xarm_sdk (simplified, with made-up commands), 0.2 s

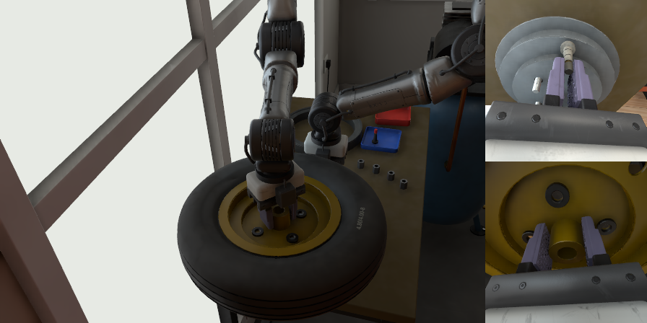R 562 -121 216, 0 0 -100, -71 71 0, 38. L 281 -84 109, 0 0 -100, 0 100 0, 9. Camera 1198 94 837, -74 -32 -59, -33 94 -10
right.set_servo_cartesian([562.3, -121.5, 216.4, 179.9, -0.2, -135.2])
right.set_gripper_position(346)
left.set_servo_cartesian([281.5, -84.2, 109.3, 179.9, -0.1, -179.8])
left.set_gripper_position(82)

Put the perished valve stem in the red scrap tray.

right.set_servo_cartesian([563.8, -121.6, 220.9, 180.0, -0.1, -135.1])
right.set_gripper_position(5)
left.set_servo_cartesian([282.7, -84.3, 109.8, 179.9, -0.1, -179.8])
left.set_gripper_position(0)
